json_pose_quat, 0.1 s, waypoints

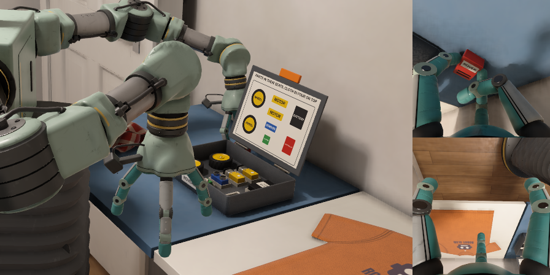R 359 -350 981, 0 0 -100, 0 100 0, 142, tips 0 -82 147, 71 41 147, -71 41 147. L 608 421 802, 16 -20 -97, -11 97 -22, 35, tips 0 -28 102, 38 -22 147, -3 0 142. Base. Camera 309 -1290 1494, 11 92 -37, 99 -9 6
{"right": {"position": [0.359, -0.350, 0.981], "rotation": [0.001, 0.000, -1.000, 0.001], "gripper": 0.142, "thumb": [0.000, -0.082, 0.147], "index": [0.071, 0.041, 0.147], "middle": [-0.071, 0.041, 0.147]}, "left": {"position": [0.608, 0.421, 0.802], "rotation": [0.076, -0.063, 0.989, -0.107], "gripper": 0.035, "thumb": [0.000, -0.028, 0.102], "index": [0.038, -0.022, 0.147], "middle": [-0.003, 0.000, 0.142]}, "base": [0.000, 0.000, 0.000]}

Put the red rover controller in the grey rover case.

{"right": {"position": [0.359, -0.351, 0.981]}, "left": {"position": [0.603, 0.427, 0.807], "rotation": [0.075, -0.056, 0.990, -0.105], "gripper": 0.020, "thumb": [0.000, -0.029, 0.102], "index": [0.028, -0.017, 0.146], "middle": [0.005, -0.005, 0.139]}, "base": [0.000, 0.000, -0.002]}
